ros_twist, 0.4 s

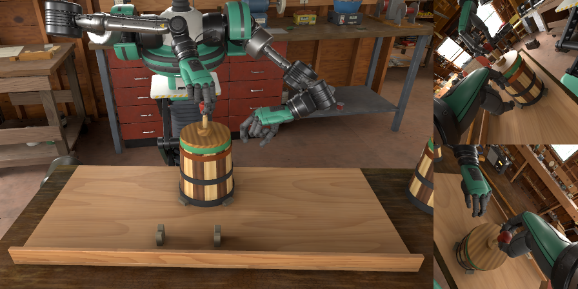R 476 44 1057, 1 2 -100, 93 37 2, 16, tips 16 30 124, 25 62 126, 6 61 125, -10 42 56, -22 41 51. L 506 184 961, -4 -34 -94, 14 93 -34, 36, tips 15 -22 125, 23 -72 125, 6 -73 125, -10 -40 66, -21 -39 60. Base. Camera 1305 -15 1440, -85 9 -52, 11 99 -1

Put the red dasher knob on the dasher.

right_twist: {linear: {x: 0.000, y: 0.001, z: -0.011}, angular: {x: 0.00, y: 0.00, z: 0.00}}
right_gripper: {position: 0.001}
right_thumb: {thumb_x: 0.000, thumb_y: 0.000, thumb_z: 0.000}
right_index: {index_x: 0.000, index_y: 0.000, index_z: 0.000}
right_middle: {middle_x: 0.000, middle_y: 0.000, middle_z: 0.000}
right_ring: {ring_x: 0.000, ring_y: 0.000, ring_z: 0.000}
right_little: {little_x: 0.000, little_y: 0.000, little_z: 0.000}
left_twist: {linear: {x: 0.000, y: 0.000, z: 0.000}, angular: {x: 0.00, y: 0.00, z: 0.00}}
left_gripper: {position: 0.036}
left_thumb: {thumb_x: 0.000, thumb_y: 0.000, thumb_z: 0.000}
left_index: {index_x: 0.000, index_y: 0.000, index_z: 0.000}
left_middle: {middle_x: 0.000, middle_y: 0.000, middle_z: 0.000}
left_ring: {ring_x: 0.000, ring_y: 0.000, ring_z: 0.000}
left_little: {little_x: 0.000, little_y: 0.000, little_z: 0.000}
cmd_vel: {linear: {x: 0.000, y: 0.000}, angular: {z: 0.000}}
